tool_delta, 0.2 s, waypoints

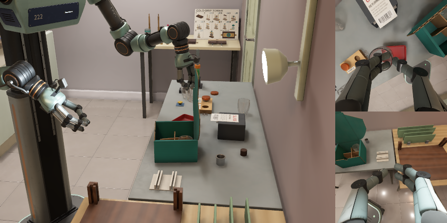R -264 478 1027, 78 62 -13, -16 0 -99, 13, tips 0 -16 145, 12 15 146, -12 15 147. L 82 528 1490, 17 98 -7, -70 7 -71, 2, tips 0 10 145, 12 -9 147, -12 -9 146. Base. Camera 1521, 0 40 92, 100 1 0

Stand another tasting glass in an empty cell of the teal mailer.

R501500501500500500500t500501500i500500500m500500500 L501499501500500500498t500485493i500511494m500511495 B470455500
